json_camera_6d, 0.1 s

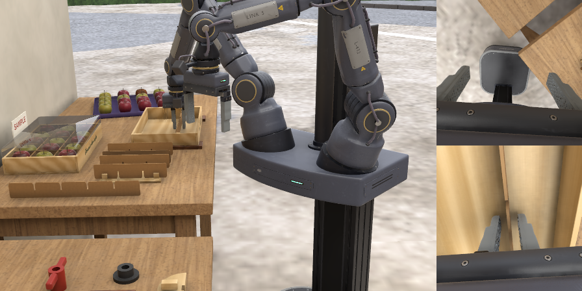R -145 -75 2024, 3 95 31, 100 -3 -2, 23. L -26 -56 1292, 3 95 31, -71 -20 68, 110. Base. Camera 578, -3 -95 -31
{"right": {"position": [-0.145, -0.075, 2.024], "rotation": [0.008, -0.310, 0.951, 1.000, -0.025, -0.017], "gripper": 0.023}, "left": {"position": [-0.026, -0.056, 1.292], "rotation": [-0.708, 0.237, -0.666, -0.706, -0.199, 0.680], "gripper": 0.110}, "base": [0.000, 0.000, 0.000]}

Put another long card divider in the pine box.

{"right": {"position": [-0.146, -0.097, 2.017], "rotation": [0.007, -0.310, 0.951, 1.000, -0.024, -0.016], "gripper": 0.023}, "left": {"position": [-0.026, -0.056, 1.292], "rotation": [-0.708, 0.237, -0.665, -0.706, -0.200, 0.679], "gripper": 0.110}, "base": [0.000, 0.000, 0.000]}
